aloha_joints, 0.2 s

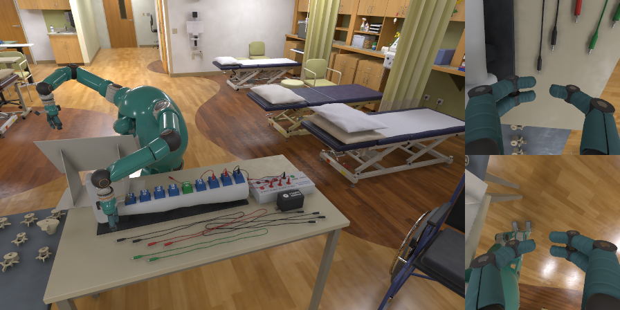R joints 115 98 -97 120 -71 83 -48, 370 -342 259, -1 1 -100, 0 -100 -1, 19, tips 0 -18 130, 12 17 131, -12 18 130. L joints 75 76 -74 76 -85 77 78, 512 446 101, -1 0 -100, 48 88 0, 18, tips 0 18 129, 12 -17 131, -12 -17 131. Torso joints 473. Base. Camera 865 1336 912, -69 -54 -49, -63 78 2
[1.315, 1.326, -1.291, 1.332, -1.477, 1.338, 1.355, 0.14, 0.000, 0.018, 0.129, 0.012, -0.017, 0.131, -0.012, -0.017, 0.131, 2.006, 1.710, -1.701, 2.098, -1.241, 1.451, -0.836, 0.15, 0.000, -0.018, 0.130, 0.012, 0.017, 0.131, -0.012, 0.018, 0.130, 0.473, 0.000, 0.000, 0.000]

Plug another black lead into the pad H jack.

[1.254, 1.267, -1.306, 1.298, -1.509, 1.255, 1.360, 0.15, 0.000, 0.018, 0.129, 0.012, -0.017, 0.131, -0.012, -0.017, 0.131, 2.006, 1.710, -1.701, 2.098, -1.241, 1.450, -0.836, 0.15, 0.000, -0.019, 0.130, 0.012, 0.017, 0.131, -0.012, 0.018, 0.130, 0.473, 0.000, 0.000, 0.000]
